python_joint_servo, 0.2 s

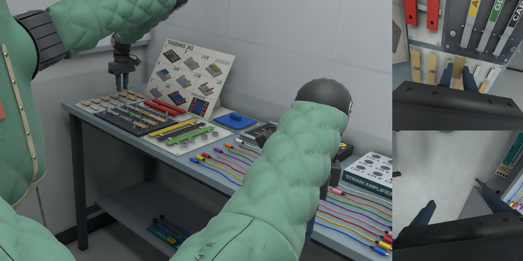R joints 82 30 -79 106 -95 98 -105, 721 -7 1073, 0 0 -100, 0 100 0, 110. L joints 115 61 102 82 -108 -59 11, 2 1065 906, 0 0 -100, -54 -84 0, 24. Torso joints 724. Base. Camera 637 -671 1500, -15 91 -39, 98 19 5
right.servo_j([1.436, 0.526, -1.382, 1.858, -1.652, 1.713, -1.826])
right.gripper.move(0.110)
left.servo_j([2.013, 1.062, 1.773, 1.431, -1.892, -1.032, 0.186])
left.gripper.move(0.024)
torso.move(0.724)
base.move(0.000, 0.000, 0.000)

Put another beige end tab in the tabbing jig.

right.servo_j([1.437, 0.523, -1.383, 1.859, -1.653, 1.714, -1.823])
left.servo_j([2.025, 0.992, 1.786, 1.576, -1.854, -0.993, 0.114])
left.gripper.move(0.018)
